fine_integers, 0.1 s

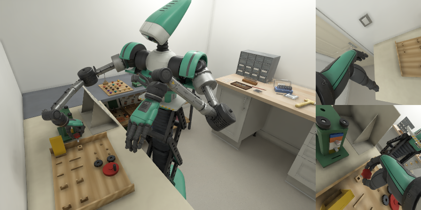R 442 -294 972, 0 0 -100, -100 -3 0, 30, tips 15 24 124, 25 69 125, 7 69 125, -10 42 57, -22 42 51. L 495 227 1234, 0 0 -100, -100 0 0, 96, tips 15 12 123, 21 -106 124, 4 -106 125, -13 -107 122, -28 -104 102. Base. Camera 874 546 1631, -73 -48 -48, -55 83 2
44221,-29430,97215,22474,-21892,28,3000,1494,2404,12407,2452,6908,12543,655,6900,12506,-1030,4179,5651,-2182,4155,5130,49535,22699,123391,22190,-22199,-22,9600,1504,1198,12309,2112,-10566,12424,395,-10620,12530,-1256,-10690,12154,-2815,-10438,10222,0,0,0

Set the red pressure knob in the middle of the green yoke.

43550,-31999,102365,19666,-24441,19,1501,1694,4904,11607,2265,5626,12217,604,5693,12080,-1039,4289,5592,-2147,4153,5116,49481,22637,123437,22196,-22205,-23,9600,1502,1198,12309,2112,-10566,12424,395,-10619,12530,-1256,-10691,12154,-2815,-10437,10222,3,4,5
